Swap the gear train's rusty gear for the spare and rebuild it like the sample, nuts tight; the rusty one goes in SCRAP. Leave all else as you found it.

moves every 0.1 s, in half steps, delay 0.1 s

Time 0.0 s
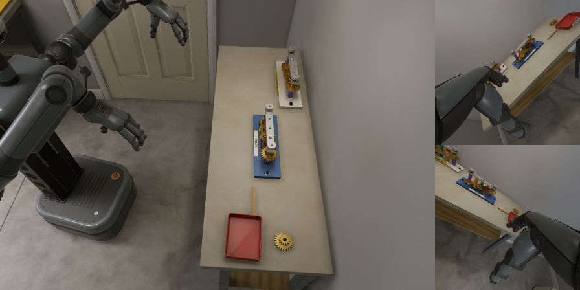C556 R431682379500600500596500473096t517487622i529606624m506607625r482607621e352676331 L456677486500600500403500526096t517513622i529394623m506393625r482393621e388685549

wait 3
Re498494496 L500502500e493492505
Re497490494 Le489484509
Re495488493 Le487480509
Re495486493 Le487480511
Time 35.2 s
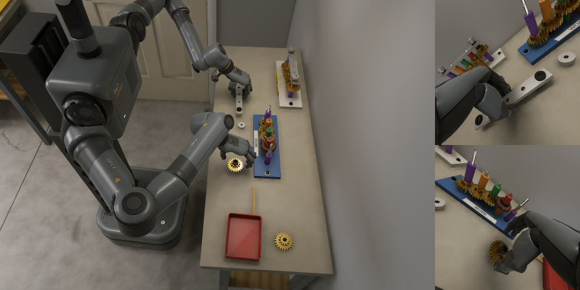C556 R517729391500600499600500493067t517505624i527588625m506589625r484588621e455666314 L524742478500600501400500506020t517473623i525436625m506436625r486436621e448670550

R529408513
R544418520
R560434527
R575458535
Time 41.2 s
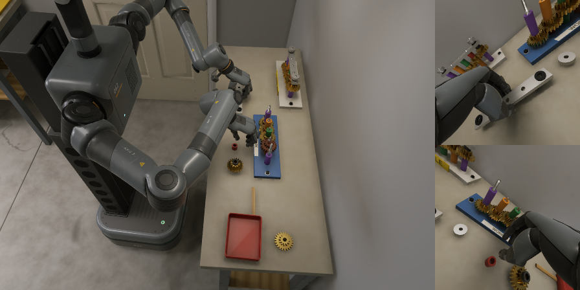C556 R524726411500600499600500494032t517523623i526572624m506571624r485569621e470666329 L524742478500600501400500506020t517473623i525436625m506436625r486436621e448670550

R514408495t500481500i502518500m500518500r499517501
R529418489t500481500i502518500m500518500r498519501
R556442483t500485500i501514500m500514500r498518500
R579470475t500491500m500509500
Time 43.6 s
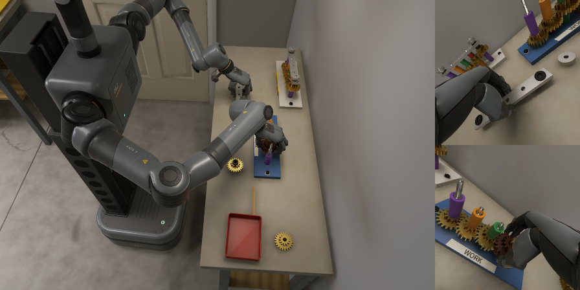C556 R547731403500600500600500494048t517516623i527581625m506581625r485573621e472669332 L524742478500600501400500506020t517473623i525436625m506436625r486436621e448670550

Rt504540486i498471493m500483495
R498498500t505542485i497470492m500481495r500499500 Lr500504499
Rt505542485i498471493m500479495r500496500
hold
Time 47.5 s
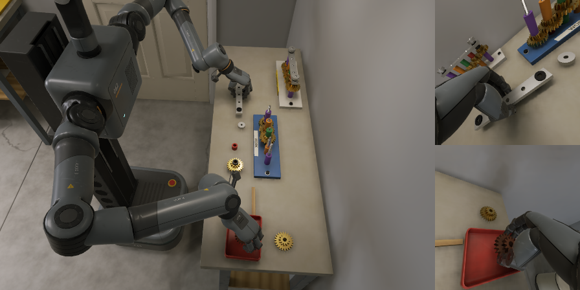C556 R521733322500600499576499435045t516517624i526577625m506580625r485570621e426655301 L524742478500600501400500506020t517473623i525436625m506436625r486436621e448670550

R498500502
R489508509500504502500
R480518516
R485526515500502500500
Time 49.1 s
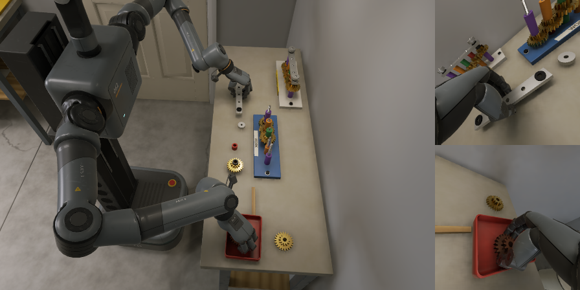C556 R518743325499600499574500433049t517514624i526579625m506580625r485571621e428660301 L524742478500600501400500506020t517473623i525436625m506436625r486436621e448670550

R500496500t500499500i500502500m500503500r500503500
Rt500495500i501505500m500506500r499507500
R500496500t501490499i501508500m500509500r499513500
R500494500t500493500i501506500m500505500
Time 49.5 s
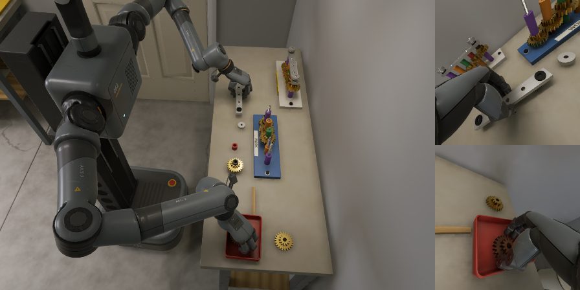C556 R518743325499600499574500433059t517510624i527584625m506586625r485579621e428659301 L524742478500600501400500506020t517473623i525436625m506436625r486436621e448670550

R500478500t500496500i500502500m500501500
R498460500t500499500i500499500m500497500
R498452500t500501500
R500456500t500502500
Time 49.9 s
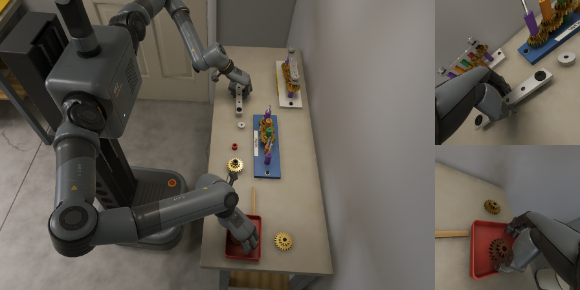C556 R518735325500600499574500433063t517506624i527586625m506587625r484586621e426656301 L524742478500600501400500506020t517473623i525436625m506436625r486436621e448670550

R500474500
R500492500
hold
hold
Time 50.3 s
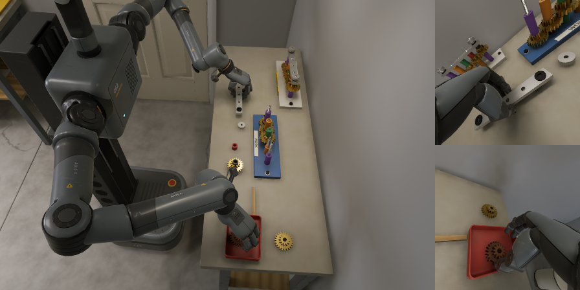C556 R518732325499600499574500433062t517507624i527586625m506586625r484586621e426655301 L524742478500600501400500506020t517473623i525436625m506436625r486436621e448670550

R524502498500494500500t500505500i500495500m500494500r500495500
R553504495500486500500t500511500i499490500m500489500r501489500
R579506493500478500500t500512500i499489500m500488500r501489500
R593506492500474498500t500511500i499489500m500493500r501489500
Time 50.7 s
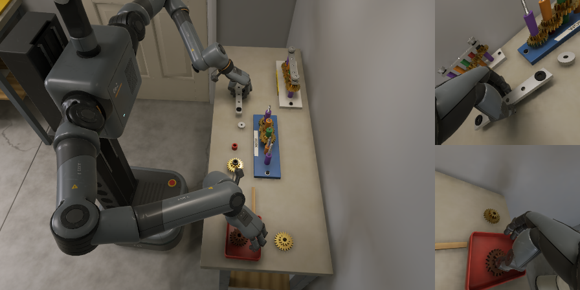C556 R528733324499600499580501440044t517516624i526577625m506577625r485577621e432659302 L524742478500600501400500506020t517473623i525436625m506436625r486436621e448670550

R597506490500474498500t500503500i499494500m500494500r501494500
R595506490498474498500t500502500i500496500
R577506493498478498500t500499500m500499500
R557504495498486496500t500504499i500497499m500498499
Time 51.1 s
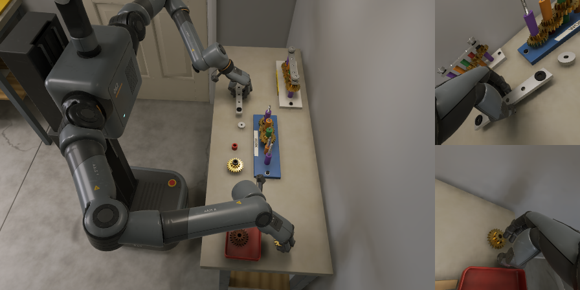C556 R548735322499600499590501456034t517520624i526571625m506571625r485571621e444665307 L524742478500600501400500506020t517473623i525436625m506436625r486436621e448670550

R528502496500492496500t500502500i500500499m500499500
R508500499t500502500i500499500m500498500
Ri500501500m500500501
Rm500501500
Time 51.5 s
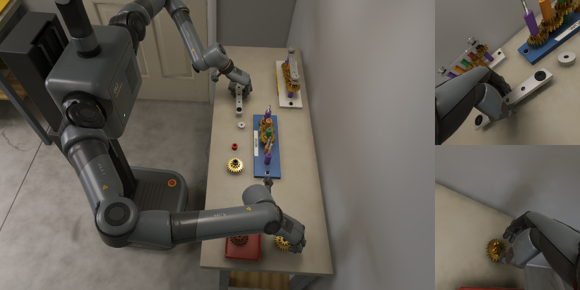C556 R552735321500600499591499459031t517523624i526570625m506570625r485571621e446667308 L524742478500600501400500506020t517473623i525436625m506436625r486436621e448670550

R500502500i500501500m500501500
R500514502
R498526504
R498532504498500500500
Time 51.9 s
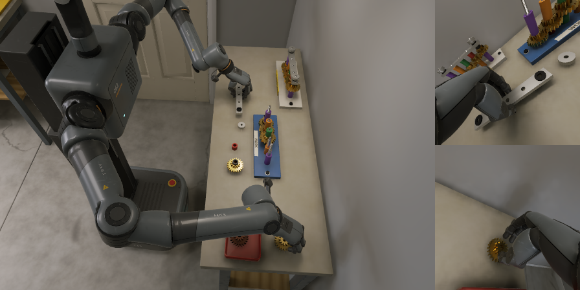C556 R552738322501600499591499459031t517523624i526570625m506571625r485571621e446668308 L524742478500600501400500506020t517473623i525436625m506436625r486436621e448670550

R498530502
R500520502 Lt502473491m500508497r499504499
hold
Rm500499499
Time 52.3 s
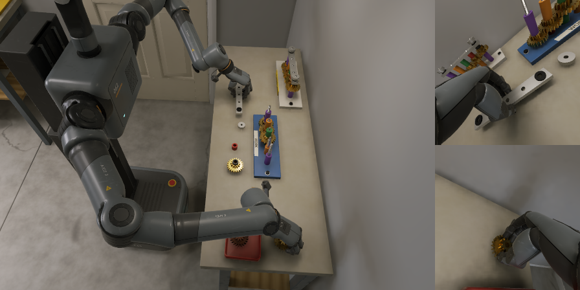C556 R552742322501600498591499459032t517522624i526571625m506571625r485571621e447670309 L524742478500600501400500506020t516473623i525436625m506436625r486436621e448670550

Rt500501500
hold
R500504498t500502500i500499500m500499500
R500506496
R500506496
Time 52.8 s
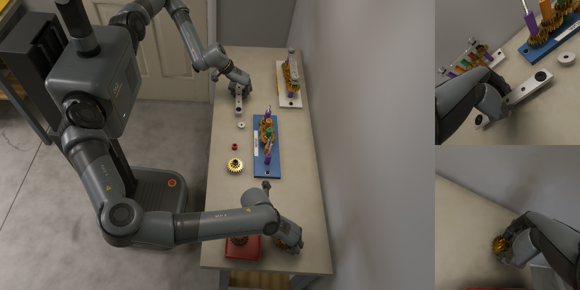C556 R552742322501600498591498459032t517522624i526570624m506571624r485571621e447670309 L524742478500600500400500506020t516473623i525437625m506436625r486436621e448670550

Rm500499500
Rt500503499
hold
Ri500498500r500496500
R500508498t500501500i500496500m500500501r501494500
Rr501494500
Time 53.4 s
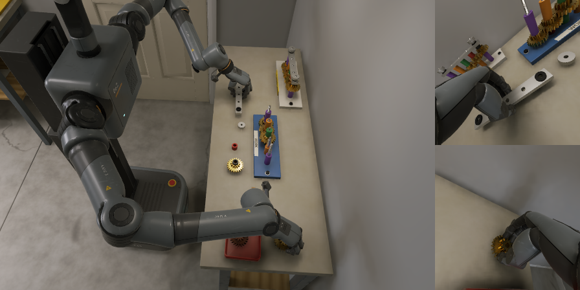C556 R552742322501600498591498459032t516521624i526570625m506570625r486568621e447670309 L524742478500600500400500506020t516473623i525437625m506436625r486436621e448670550

Ri500495500m500501500r500495499
Rt501508498i500497499m500498499r500498499
Rt502522495i499490497m500494498
Rt504535489i499484495m500490497
Rt505538487i499482494m500490497
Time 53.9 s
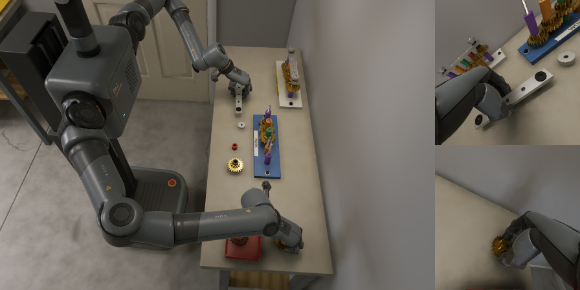C556 R552742322501600499591498459030t516522623i525567624m506569624r486564621e447670309 L524742478500600500400500506020t516473623i525437625m506436625r486436621e448670550

hold
hold
hold
Rt506535486
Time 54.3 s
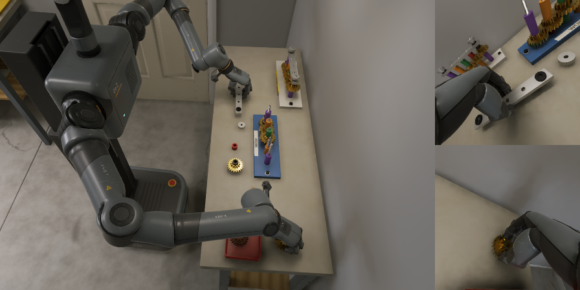C556 R552742322501600499591498459028t514524624i525567624m506570624r486564621e447670309 L524742478500600500400500506020t516473623i525437625m506436625r486436621e448670550

R498508500 Lt504472491r499504498
hold
hold
R498482500 Lr499503499
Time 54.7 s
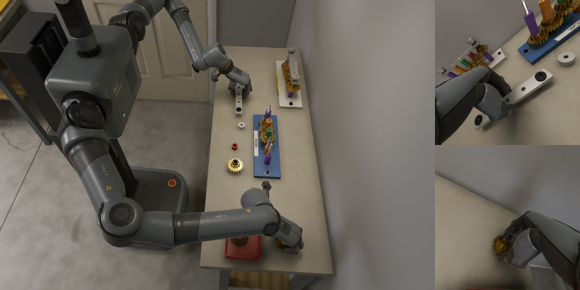C556 R552742322501600498591498459028t513524623i525567624m506570624r486564621e447670309 L524742478500600500400500506020t517473624i525436625m506436624r486436620e448670550

R497456508 Lr499502499
R499434536500494500500
R494432566500488500500e504470500
R495436582500486500500e510470503 Lr499502499
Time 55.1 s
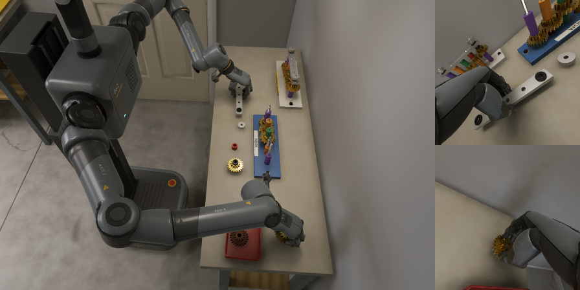C556 R551731329501600498593499463028t513524623i525567624m506570624r486564621e446665308 L524742477500600501400500506020t517473624i525436625m506436624r486436620e448670550

R494444590500486500500 Lr499502500
R494450592500484500500 Lr499502500
R494450590500484500500 Lr499502500
R494448588500484500500 Lr499503499
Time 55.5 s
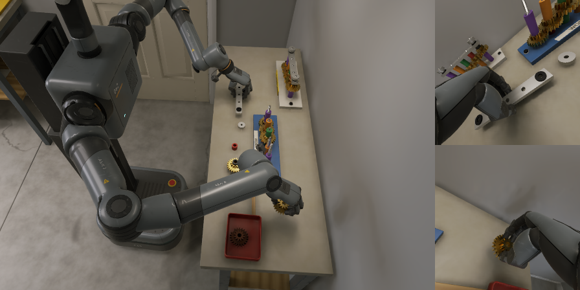C556 R550720349501600498597499474028t513524623i525567624m506570624r486564621e450661310 L524742478500600501400500506020t517473624i525436625m506436625r486435621e448670550

R492448590500484500500
R492450590500484500500
R494452588500484500500 Li499516494r499502499
R494456592502484502500 Lt503472490r499502499
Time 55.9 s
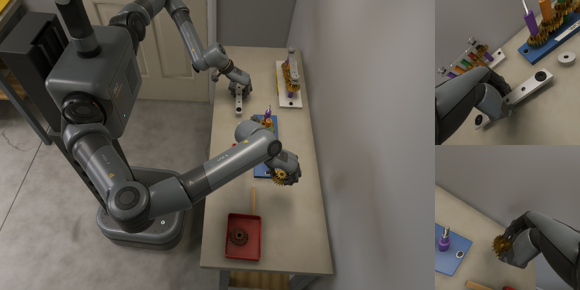C556 R549709368501600498599498486028t513524623i525567624m506570624r486564621e456658315 L524742478500600501400500506020t517473624i525436625m506436624r486436620e448670550

R494464596502484502500 Lr499502499
R493478598500482500500 Lr499502500
R491490600500482500500 Lr499502500
R491500598500482500500 Lr499502500
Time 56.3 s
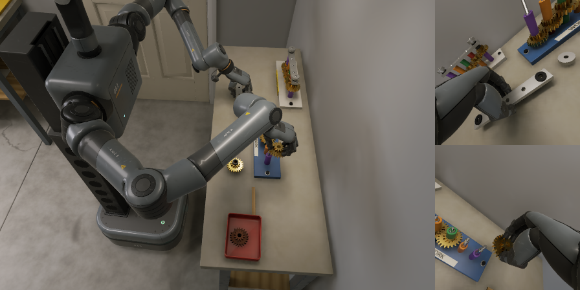C556 R548705390501600499600499499028t513524623i525567624m506570624r486564621e465658323 L524742478500600501400500506020t516473624i525436625m506436625r486435621e448670550

R492510592500484498500 Lr499503499
R495526562500490498500 Lr499503499
R497536530500494500500 Lr499503499
R497526508 Lr499503499
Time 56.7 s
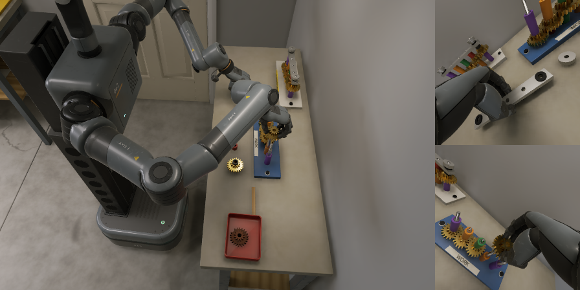C556 R547710404501600498600499508028t513524623i525567624m506570624r486564621e471660330 L524742478500600500400500506020t516473624i525436625m506436625r486435621e448670550

R498508500 Lr499503499
Lr499503499
Lr499502499
Lr499502499
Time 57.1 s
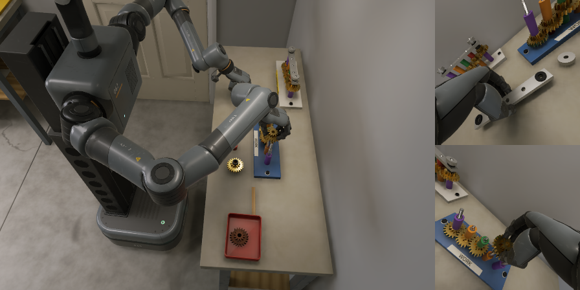C556 R547711404501600499600499508028t513524623i525567624m506570624r486564621e471661330 L524742478500600501400500506020t516473624i525436625m506436625r486435620e448670550

Lr499502500
R498500498 Lr499502500
R496504498 Lr499502500
R494508499502500500500 Lt504473490r499503499
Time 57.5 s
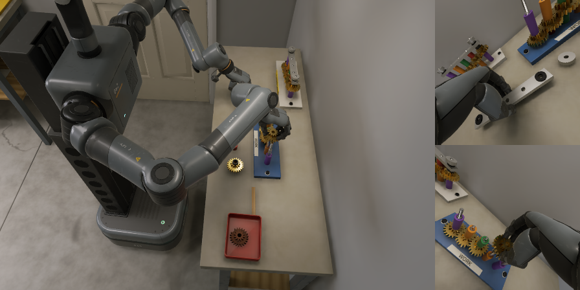C556 R547712404501600499600499508028t513524623i525567624m506570624r486564621e470661329 L524742478500600501400500506020t516473624i525436625m506436625r486435621e448670550

R494508501 Lr499503499
R496508500 Lr499503499
R498510500 Lr499503499
R498510500500500498500 Lr499502499
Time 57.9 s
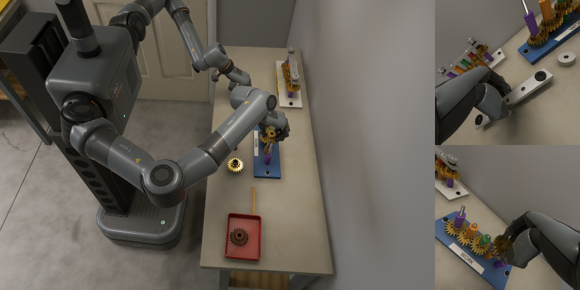C556 R546714404501600500600499508028t513524623i525567624m506570624r486564621e470662329 L524742478500600501400500506020t517473624i525436625m506436625r486435621e448670550

R496510500501500492500 Lr499502499
R492508499501500488500 Lr499502500
R492508499501500490500 Lr499502500
R496508500 Lr499502500
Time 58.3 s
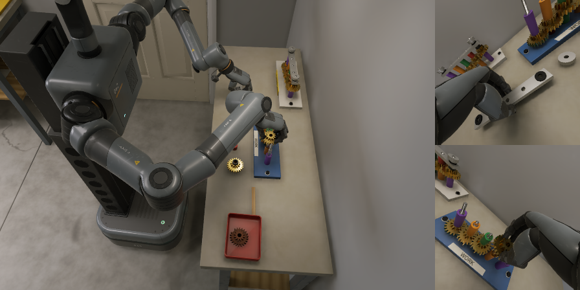C556 R546716404507600500599493508028t513524623i525567624m506570624r486564621e469663327 L524742478500600501400500506020t517473624i525436625m506436625r486435621e448670550

R500506500 Lr499503499
R502504500500500500500 Lr499503499
R504500500 Lr499503499
R506498499 Lr499502499
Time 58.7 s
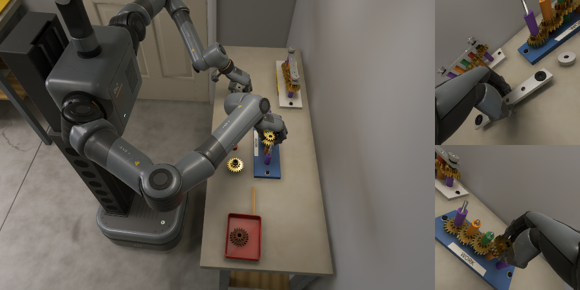C556 R546718404508600500599492508028t513524623i525567624m506570624r486564621e469664327 L524742478500600501400500506020t517473624i525436625m506436625r486435621e448670550

R506498499500500502500 Lr499502499
R506502501499500506500 Li499516494r499502500
R504504500499500508500 Lr499502500
R502504498499500508500 Lr499502500
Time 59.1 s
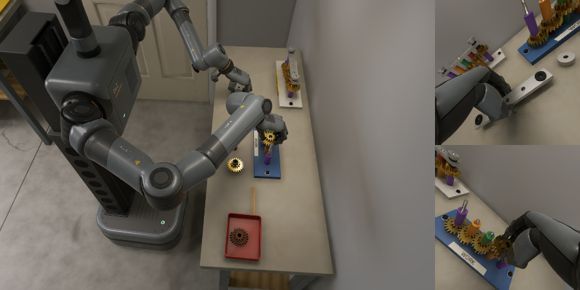C556 R546718404503600500600497508028t513524623i525567624m506570624r486564621e470664328 L524742478500600501400500506020t517473624i525436625m506436625r486435621e448670550

R502504498 Lm500509496r499503499
R500506500500500502500 Lr499503499
R500510498 Lr499503499
R500512498 Lr499502499
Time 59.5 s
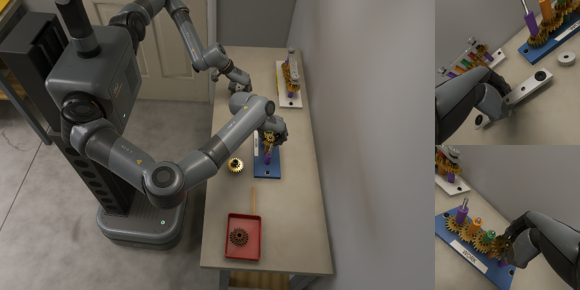C556 R546720404501600500600499508028t513524623i525567624m506570624r486564621e470665329 L524742478500600501400500506020t517473624i525436625m506436624r486436621e448670550

R500510500 Lr499502500
R500510500 Lr499502500
R500510498 Lr499502500
R500510498 Lr499503499
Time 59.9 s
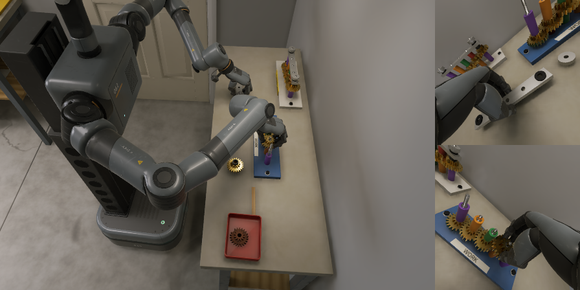C556 R546723404501600500600499508028t513524623i525567624m506570624r486564621e470666329 L524742478500600501400500506020t517473624i525436625m506436624r486435621e448670550

R500510500 Lr499503499
R500510500 Lr499503499
R500508498500496500500 Lr499502499
R500506498500490500500 Lr499502499
